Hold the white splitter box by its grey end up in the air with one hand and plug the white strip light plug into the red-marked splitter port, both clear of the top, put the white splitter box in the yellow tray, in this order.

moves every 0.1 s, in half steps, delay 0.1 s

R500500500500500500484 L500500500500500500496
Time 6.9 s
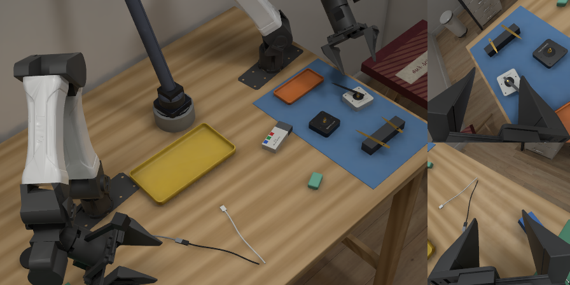C548 R464740395572569493497494400075 L575741522536561429417555505075

R505500512498494504500 L489498495505510494500
R514498530495484511484 L473494486513526484493
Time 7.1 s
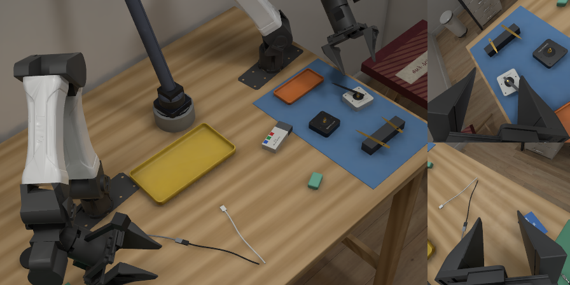C548 R464740395572569493497494400059 L574741522536561429417555505071

R524498550487470520500 L455494477521544472500
R534498565483456529484 L447496473525562464496
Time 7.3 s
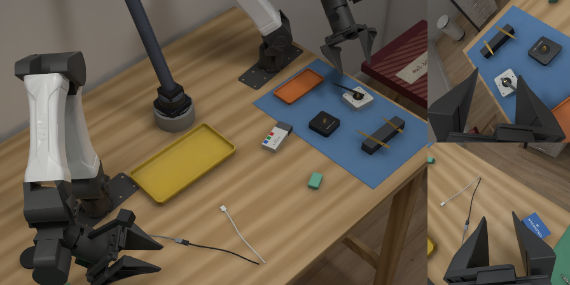C548 R466740399570572497503492400044 L571741520532562428421559516066

R535498567478448534500 L443500471527572460500
R534498569476444535500 L444500474526576457500
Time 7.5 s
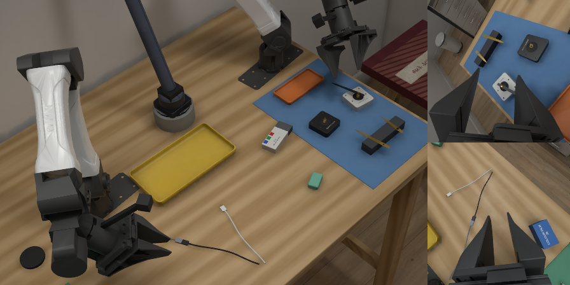C548 R469741405562578503520488403028 L566741517524565428435566537062

R531500567473444531500 L443502475525576456500
R530502565473444531500 L444506478522578457500
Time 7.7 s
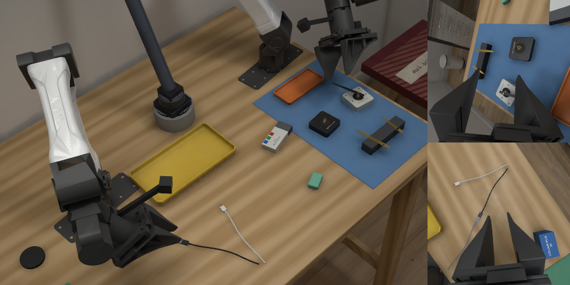C548 R473741412552585508539484409028 L560741514516568428457570557062

R528504559474444529500 L446508479520580456500
R527506557474444529500 L449508481517578457500
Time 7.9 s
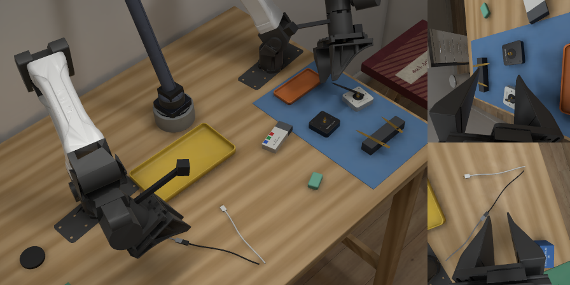C548 R476742418541591509557482420028 L555742512507571430484570569062

R526512554472444528500 L453506483514580455500
R525516551470444527500 L455508486511580456500
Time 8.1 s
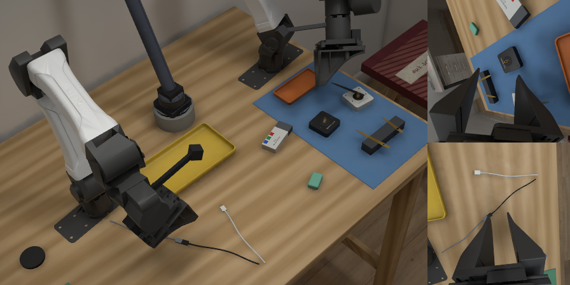C548 R479743424532595507572481434028 L550743510500574433513567573062

R526514547468442524500 L459510488509580455500
R527512543465442520500 L462510487509582455500
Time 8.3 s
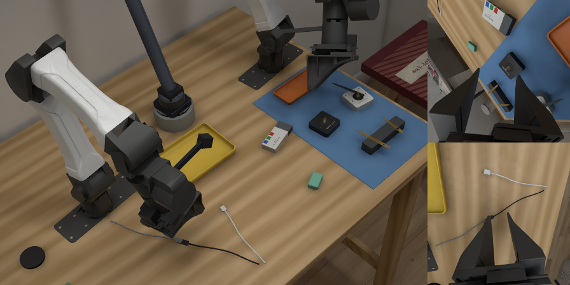C548 R481745429523597502585481450028 L545744508493576436542561568062

R527510539464442518500 L466510487507582456500
R527510536463444515500 L468512488504582457500
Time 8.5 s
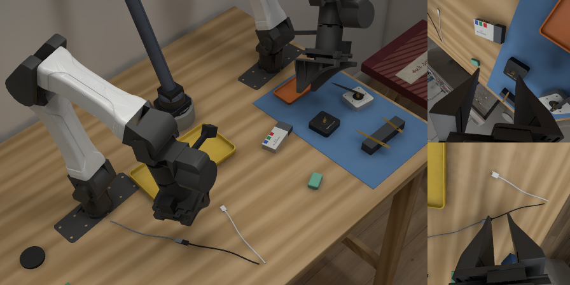C548 R484746433517598495594483469028 L542745506488579440567551554062

R528512532462444512500 L470516489502582461500
R529514531461444509500 L473516491502582461500
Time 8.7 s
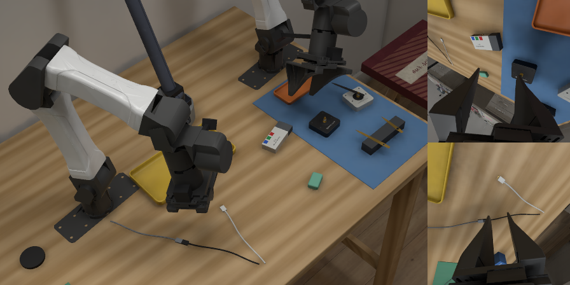C548 R485748437513598486598485489028 L539746505483581444586540533062

R526518529461442507500 L475516492499584462500
R520522526461442507500 L477516493496584460500
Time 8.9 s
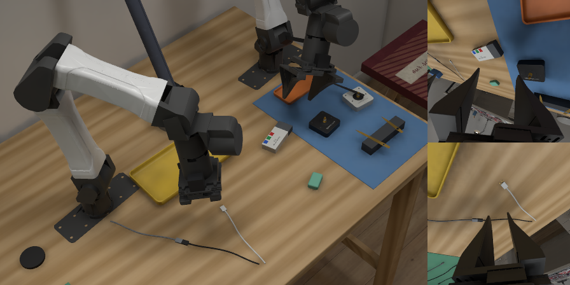C548 R487749440513596476599489510028 L536748504479584450596528508062

R516526522463446506500 L480520494496580464500
R511530519465452507500 L484526501496572469500
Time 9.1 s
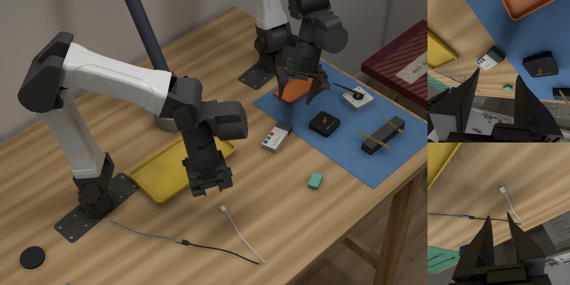C548 R490750442518593467595492530028 L534750503477586454597515480062

R506528514473464504500 L486530502498556477500
R509530513480474503500 L486534502500542482500
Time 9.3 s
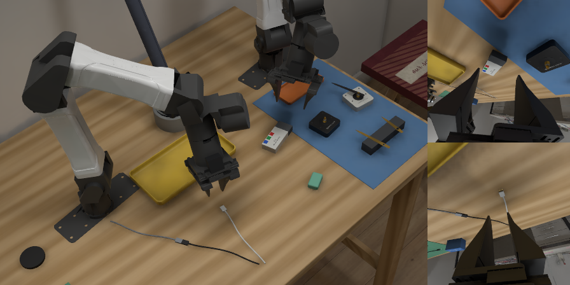C548 R491753444522589460590498544028 L532751503475587457591506459062

R506526510487486503500 L489526499501526489500
L495518502
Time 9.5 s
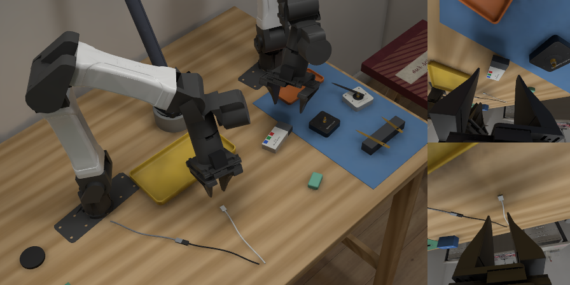C548 R492755446524587457587500550028 L531754502474588460585501448062

hold
hold
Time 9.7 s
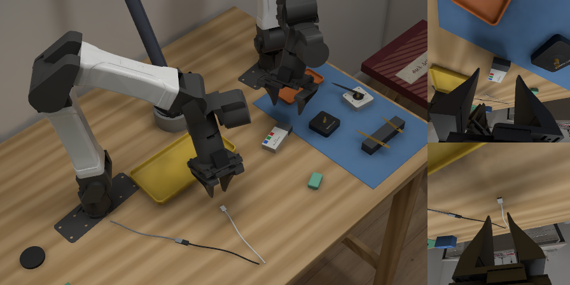C548 R492756446524587457586501551028 L530755502474588461584501446062

R501508498 L501508498
R505518489496498500500 L495514488497502496500
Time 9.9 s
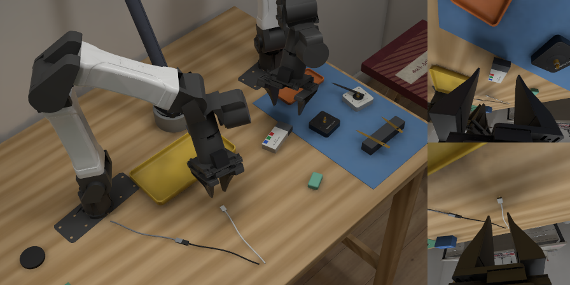C548 R492756446524587457586501551028 L530755502474588461584501446062

R512532481494496499500 L489524477495504497500
R514542478495496497500 L487534473494504499500
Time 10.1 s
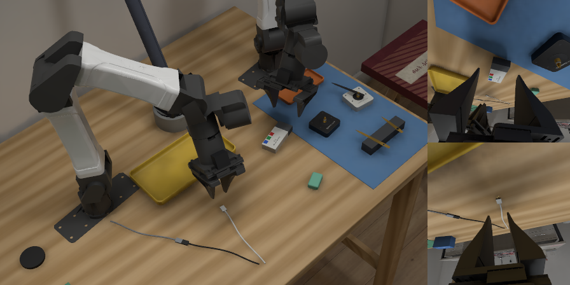C548 R493757445525586456586501551028 L530756501474588460584499445062

R515546476495498497500 L490542475495502497500
R510542480495498497500 L492542485496502498500
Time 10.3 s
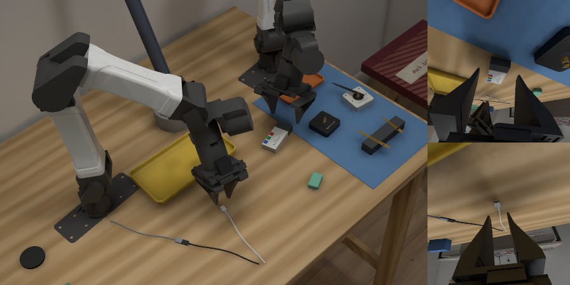C548 R494761443527585455585500553028 L528759498474587458583498444062

R505536487496498500494 L495538493498500499490
R497528492 L496530500500500500500
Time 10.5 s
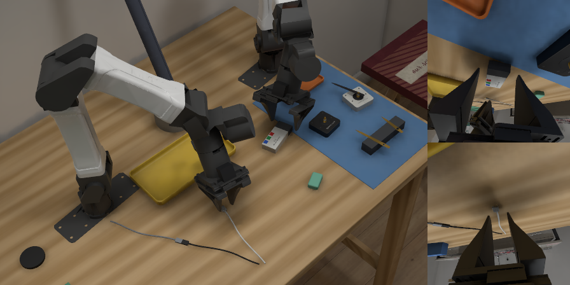C548 R495764442529584455585500553028 L528762496474586457582496444062

R496522494 L496522503
L498514504
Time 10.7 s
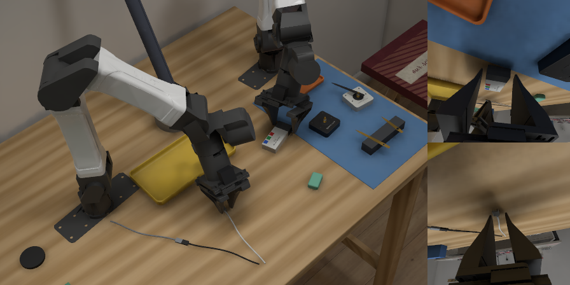C548 R495766442529584455585500553022 L528764496474586456582496443052

hold
hold
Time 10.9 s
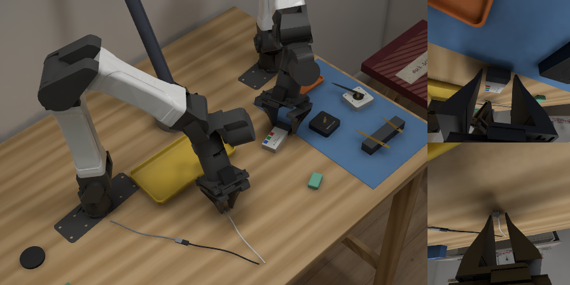C548 R495766442529584455585500553022 L528765496474586456582496443052

R496512494497500501478 L498508504503500499460
L498508504503500499460
L499508502502500501460
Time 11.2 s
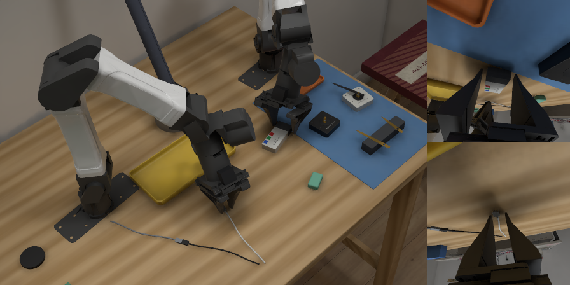C548 R495766442529584455584500554020 L528765496474586456582496443048

L499508502500500500490
L498508504502500501490
